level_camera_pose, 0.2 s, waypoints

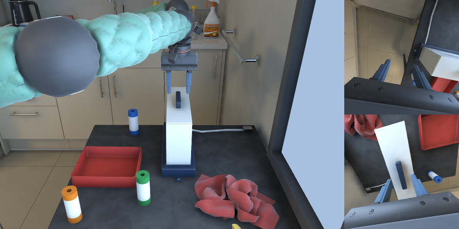R 22 389 879, 0 100 0, -100 0 1, 50. L 20 392 1131, 0 100 0, 0 0 -100, 59. Camera 1416, 0 48 88, 100 0 0
R506597470500600500400500501050 L505598533500600500500500400059

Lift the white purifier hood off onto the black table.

R506603470500600500400500500050
